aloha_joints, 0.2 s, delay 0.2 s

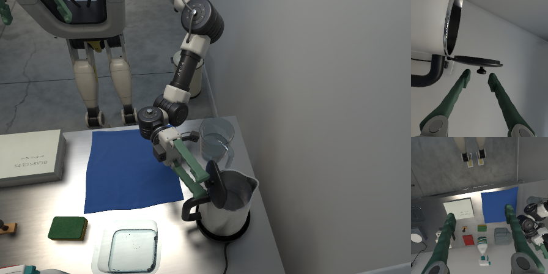R joints 169 -1 -114 92 -60 58 -173, 433 9 1358, 0 0 -100, 0 100 0, 124. L joints 104 26 -128 70 48 -73 4, 862 354 1190, 90 41 16, -21 8 97, 46. Torso joints 524. Camera 1098 284 1746, -54 16 -82, 18 98 7
[1.815, 0.448, -2.238, 1.219, 0.840, -1.280, 0.069, 0.37, 2.956, -0.023, -1.987, 1.613, -1.050, 1.012, -3.019, 1.00, 0.524]

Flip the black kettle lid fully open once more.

[1.949, 0.329, -2.504, 1.395, 1.040, -1.559, 0.033, 0.49, 2.956, -0.024, -1.987, 1.612, -1.050, 1.012, -3.019, 1.00, 0.524]
